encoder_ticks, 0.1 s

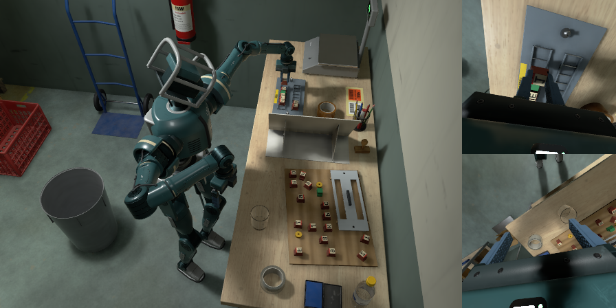R joints 131 53 -103 116 -59 97 -118, 360 -210 346, 0 0 -100, 0 100 0, 110. L joints 57 99 -90 48 117 -70 -127, 171 784 89, 0 0 -100, 94 33 0, 25. Torso joints 499. Base. Camera 822 -919 1560, -34 55 -76, 87 49 -3
3542,2647,872,3364,1374,3157,706,110,2699,3177,1025,2594,3378,1249,607,25,499,0,0,2048

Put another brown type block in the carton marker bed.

3542,2646,872,3364,1374,3157,707,110,2697,3168,1007,2581,3396,1261,597,0,499,0,0,2048
